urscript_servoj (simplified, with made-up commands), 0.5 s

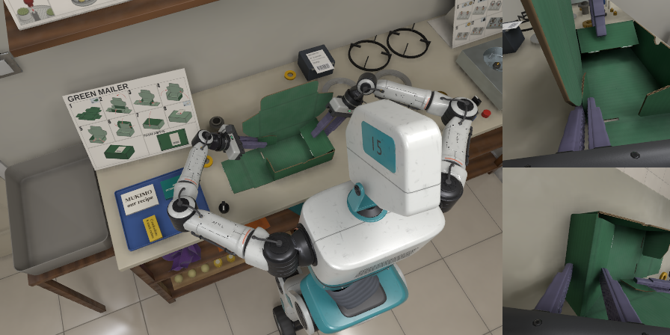R joints 85 49 -87 97 -69 67 -139, 480 -115 58, -1 55 -84, -2 84 55, 47. L joints 75 44 -89 74 -38 59 -84, 538 96 30, -1 -85 -53, -100 1 0, 6. Torso joints 327. Base. Camera -202 395 1280, 46 -16 -87, -36 -93 -2
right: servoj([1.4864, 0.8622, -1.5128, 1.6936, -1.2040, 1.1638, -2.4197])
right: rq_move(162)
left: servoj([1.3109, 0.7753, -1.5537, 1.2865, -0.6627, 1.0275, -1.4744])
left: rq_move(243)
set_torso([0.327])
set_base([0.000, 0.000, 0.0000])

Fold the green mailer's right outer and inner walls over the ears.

right: servoj([1.6512, 0.6161, -1.6821, 1.6692, -1.4303, 1.3626, -2.1298])
right: rq_move(193)
left: servoj([1.3100, 0.7765, -1.5566, 1.2953, -0.6686, 1.0112, -1.4682])
left: rq_move(255)
set_base([0.000, 0.000, 0.0005])
